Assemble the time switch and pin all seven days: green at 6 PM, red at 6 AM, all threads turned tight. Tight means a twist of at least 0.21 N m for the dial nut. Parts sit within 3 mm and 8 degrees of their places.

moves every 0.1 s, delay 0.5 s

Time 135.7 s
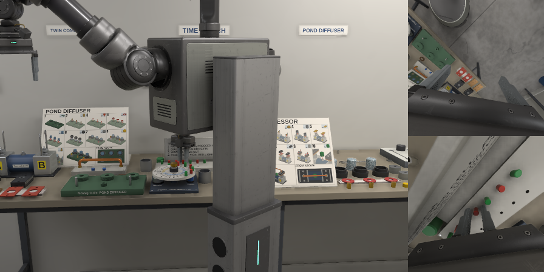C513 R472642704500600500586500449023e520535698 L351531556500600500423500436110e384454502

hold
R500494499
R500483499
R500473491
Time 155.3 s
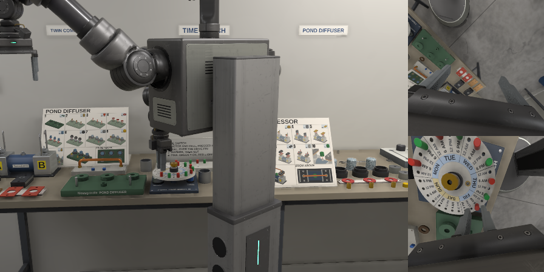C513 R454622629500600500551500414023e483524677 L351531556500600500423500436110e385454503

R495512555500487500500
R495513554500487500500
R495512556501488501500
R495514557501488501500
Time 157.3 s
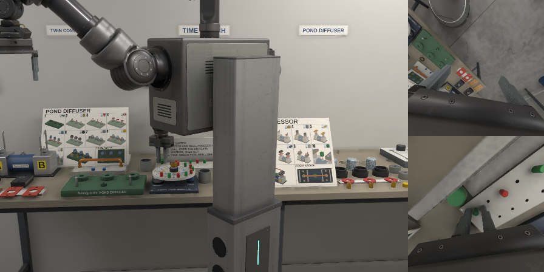C513 R447642702500600500593500464023e495537685 L352531556500600500423500436110e384454503

R500494500
R500483500
R500473492
R501470477500499500500
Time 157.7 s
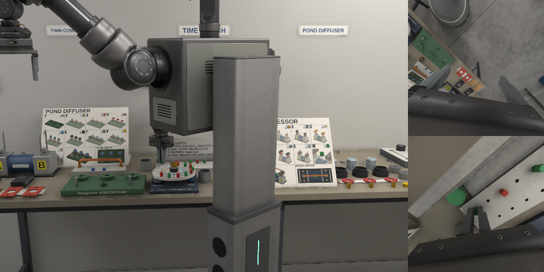C513 R447642702500600500593500464011e495537685 L352531556500600500423500436110e384454503

R501473463500497500500
R501480454499496500500
R501487451499496500500
R501491450499496500500e494493498
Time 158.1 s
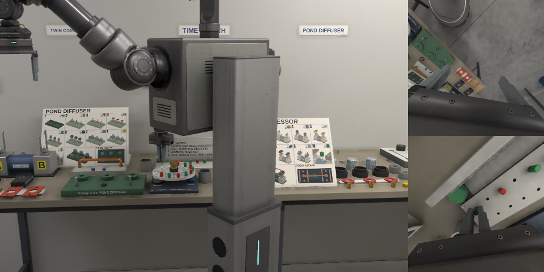C513 R447638702500600500593500464011e495534686 L351531556500600500423500436110e384454503

R500493450500495500500e489493494
R501494449500495500500
R501495448500496499500
R501495449499496499500
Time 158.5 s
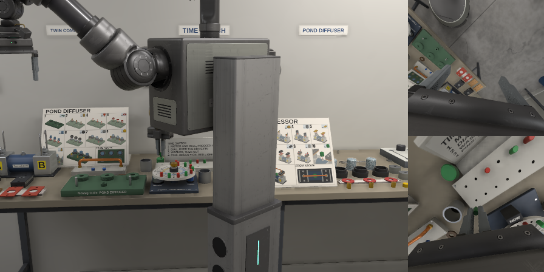C513 R447628684500600500595500469011e499525689 L352531556500600500423500436110e384454503

R501496449499495500500
R501497450499495500500
R501499452500496500500
R501502456500496500500e477503480
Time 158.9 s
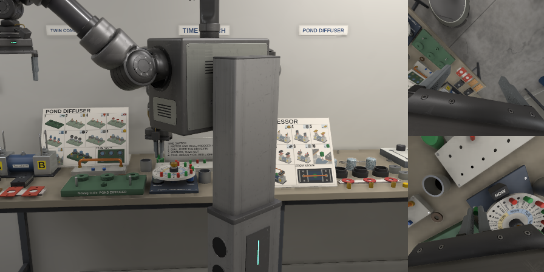C513 R448625666499600501597501474011e496523688 L352531556500600500423500436110e384454503

R501505465500496500500
R500508477500497500500
R500508488
R501505496499499500500
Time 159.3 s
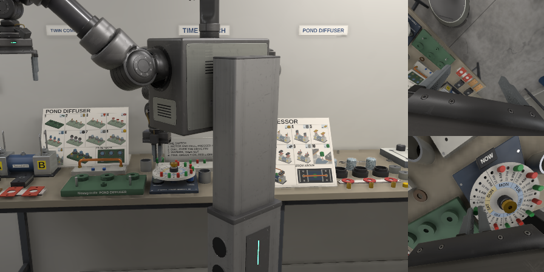C513 R448624643500600500598500481011e486525680 L352531556500600500423500436110e384454503

hold
hold
hold
R499502500501500500500
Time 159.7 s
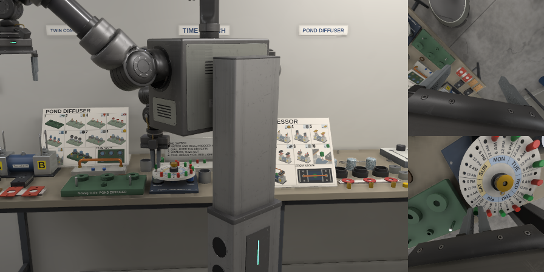C513 R448626632500600500599500485011e481526675 L351531556500600500423500436110e385454503

R500504500
R500506500
R500508500
R500512500
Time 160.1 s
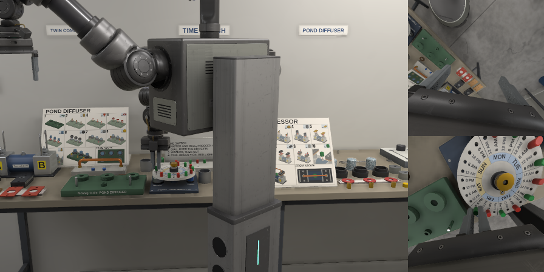C513 R449627632500600499599500486011e481528675 L352531556500600500423500436110e385454503

R500515500
R500512500
R500507500
hold
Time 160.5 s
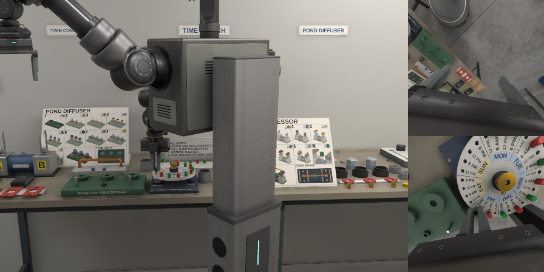C513 R448629632500600500599500486011e480529674 L351531556500600500423500436110e385454503

hold
R500504500
R500501500500500500512
R500500500
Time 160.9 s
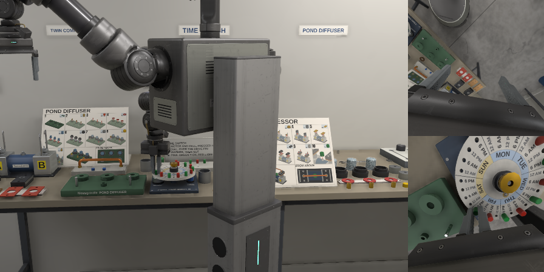C513 R448631632500600500599500486011e480531674 L352531556500600500423500436110e385454503

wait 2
R501498500
R501489503
R502481508
R505482523500501500500
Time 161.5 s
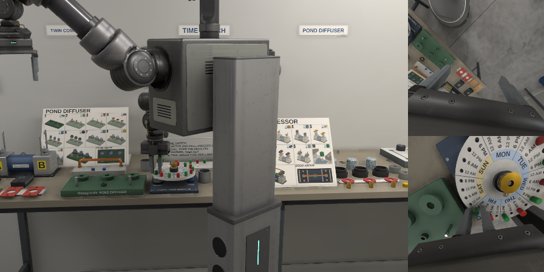C513 R448631632500600500599500486023e480531674 L351531556500600500423500436110e385454503

R509489540499502500500
R512497553500503500500
R514502557500504500500e533494526
R514504557500504500500e533493523
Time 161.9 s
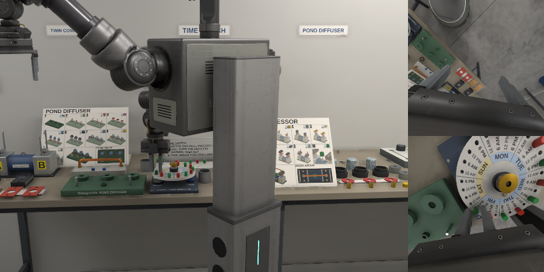C513 R449627633500600500599500486023e481528675 L351531556500600500423500436110e385454503

R513505557500504500500
R512506556500504500500
R513507556500505500500
R513507557500505500500
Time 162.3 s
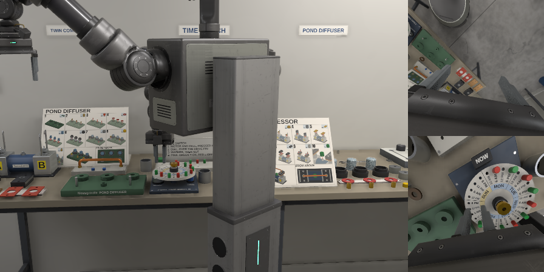C513 R453625652500600500598500482023e493524686 L352531556500600500423500436110e385454503

R513509556500505500500
R513514555500504500500
R511518550501504500500
R508523535501504500500
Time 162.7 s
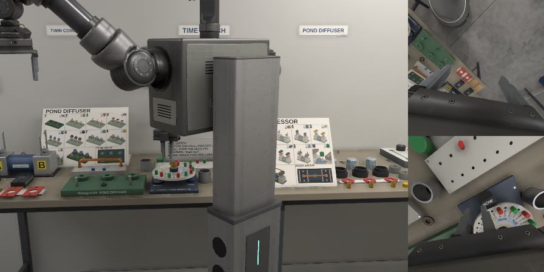C513 R458627676500600500597500476023e506524693 L351531556500600500423500436110e385454503

R504526519501504500500e497518497
R502523507500504500500e495514496
R500515502
R500507500
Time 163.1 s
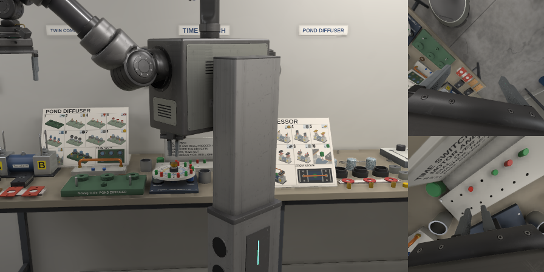C513 R463633698500600499595500470023e512527696 L352531556500600500423500436110e385454503

R500502499501501500500
hold
hold
R500500500
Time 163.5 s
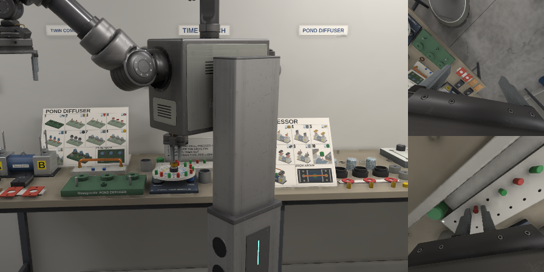C513 R464641703500600499594499465023e511532695 L351531556500600500423500436110e385454503

R500500500500500500477
hold
hold
hold
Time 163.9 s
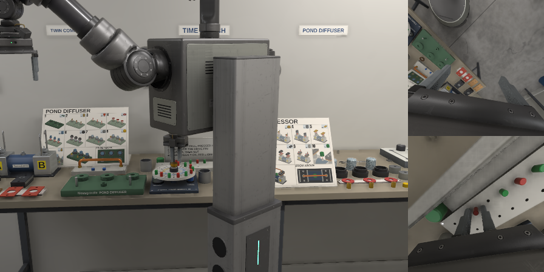C513 R464642703500600500593500464023e511534695 L352531556500600500423500436110e385454503

hold
hold
R500494500
R500483500
R498473492
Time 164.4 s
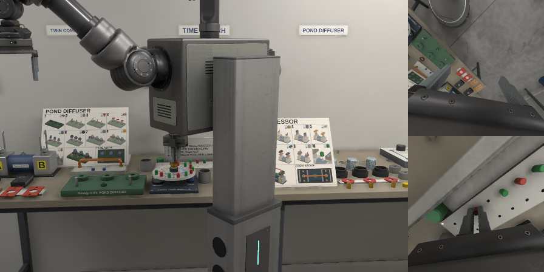C513 R464642703500600500593500464011e511534695 L352531556500600500423500436110e385454503

R494469478
R489472463
R486479453
R484487447
R484491445e476495489
R484493445
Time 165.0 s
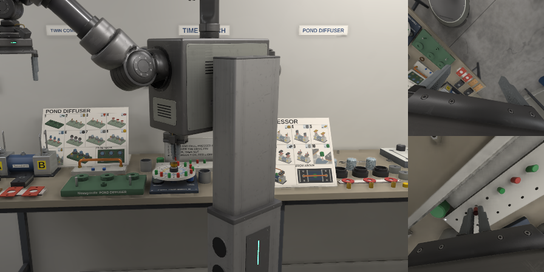C513 R463635701500600500593500464011e512527696 L352531557500600500423500436110e385454503

R484493445
R484495445
R483495444
R485498449
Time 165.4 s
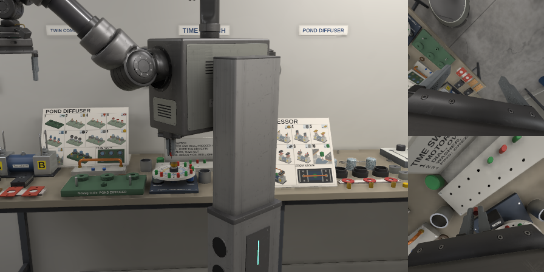C513 R458627685500600501593500464011e509524695 L352531556500600500423500436110e385454503

R487501456e473505479
R491505466e478504482
R494508478e487507488
R497508489e493507493
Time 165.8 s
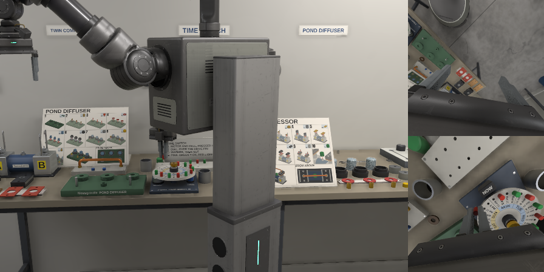C513 R451624659500600500593500464011e494525686 L352531556500600500423500436110e384454503

hold
hold
hold
hold
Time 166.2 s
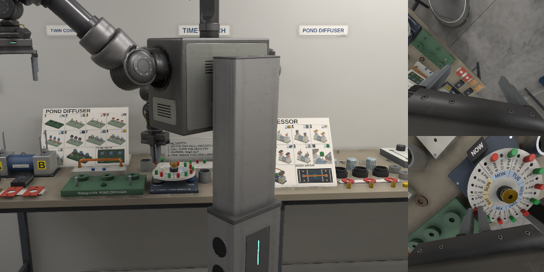C513 R446625642500600500593500464011e484527678 L351531556500600500423500436110e385454503

R500502499
R500504499
R500506500500499501500
R500508500
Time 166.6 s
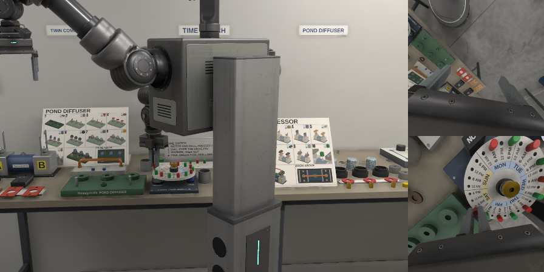C513 R446627641500600500593500464011e484528678 L352531556500600500423500436110e385454503

R501512500500500500500
R500517500
R500513500
hold
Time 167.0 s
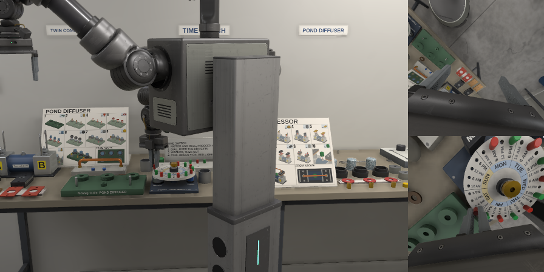C513 R446628640500600500593500464011e484529677 L352531556500600500423500436110e385454503

R500507500
hold
hold
R500504500
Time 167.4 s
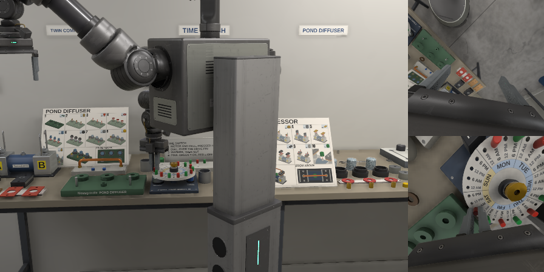C513 R446631641500600500594500465011e484532677 L352531556500600500423500436110e384454503

R500501500500500500512
R500500500
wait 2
R501497500
R501488501
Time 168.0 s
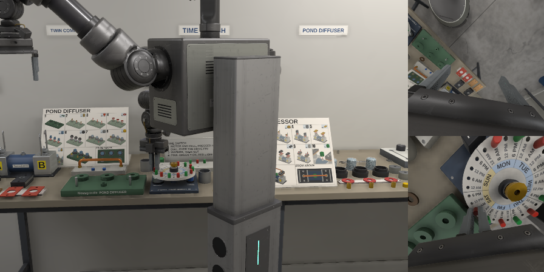C513 R446631641500600500594500465011e484532677 L352531556500600500423500436110e384454503

R503480505
R510479520
R519485534499501500500
R526494546499503500500e536489528
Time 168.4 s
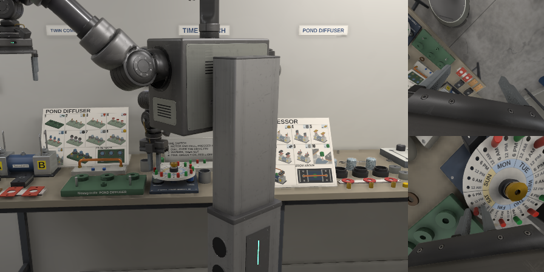C513 R446631641500600500594500465023e484532677 L352531556500600500423500436110e385454503

R529503550500504500500
R529507551500504500500
R529509551500503500500
R528509550500503500500
